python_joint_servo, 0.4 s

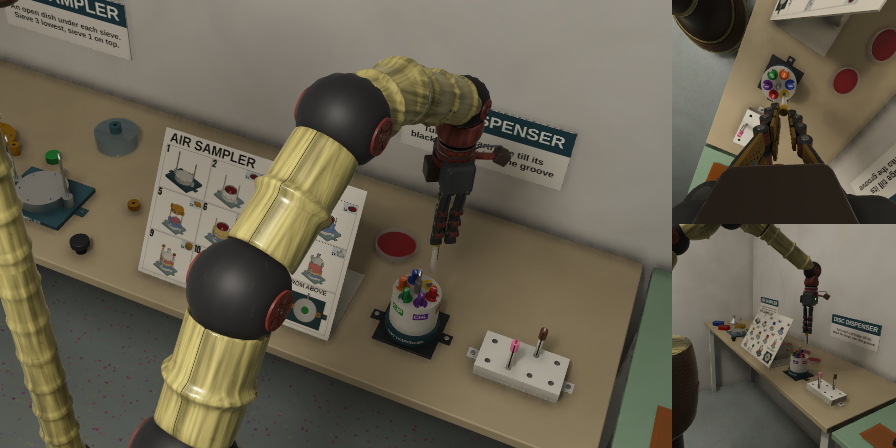R joints -13 30 21 71 -1 57 -130, 706 154 1027, 0 -1 -100, 59 81 -1, 13. Torso joints 263. Base. Camera -258 -481 2105, 53 49 -69, 71 -70 5
arm.servo_j([-0.226, 0.529, 0.370, 1.234, -0.014, 1.002, -2.274])
arm.gripper.move(0.013)
torso.move(0.263)
base.move(0.000, 0.000, 0.000)

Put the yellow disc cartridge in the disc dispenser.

arm.servo_j([-0.229, 0.548, 0.381, 1.250, -0.012, 0.951, -2.349])
arm.gripper.move(0.003)
